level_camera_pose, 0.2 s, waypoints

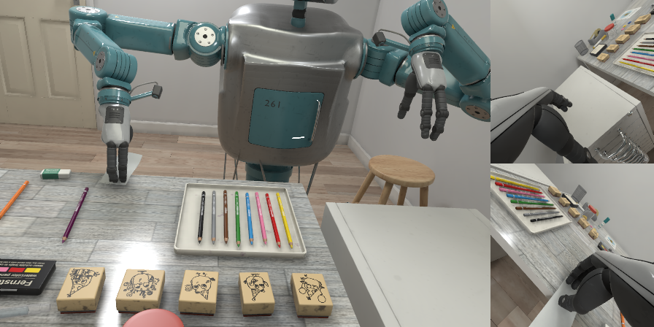R -228 365 692, -1 100 3, 16 3 -99, 23, tips 15 27 125, 21 66 125, 4 66 125. L 363 214 714, 0 100 0, -5 0 100, 96, tips 15 12 123, 21 -106 124, 4 -106 125. Camera 380, 4 42 91, 100 -9 0
R443591423499600503516503401023t500500500i500500500m500500500 L591553429500600500495500600096t500500500i500500500m500500500

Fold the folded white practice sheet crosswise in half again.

R443592420500600500517500401026t499500499i501504501m500503501 L591554428
